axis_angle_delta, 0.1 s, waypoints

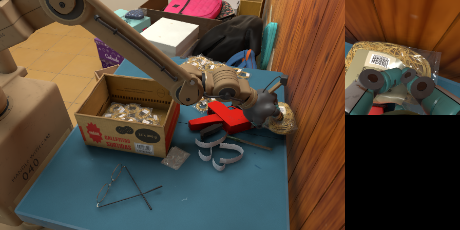R 847 238 73, 74 27 -61, 0 -92 -40, 8, tips 0 -9 115, 6 3 117, -24 14 118. Camera 703 -405 630, -20 71 -68, 97 25 -2

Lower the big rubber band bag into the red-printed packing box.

position: -1.0 -0.3 3.0; rotation: 0.91 -0.41 0.05 0.2; gripper: 0.0; thumb: 0.0 1.4 -1.3; index: -2.5 -1.4 -3.3; middle: 2.4 -1.4 -2.2
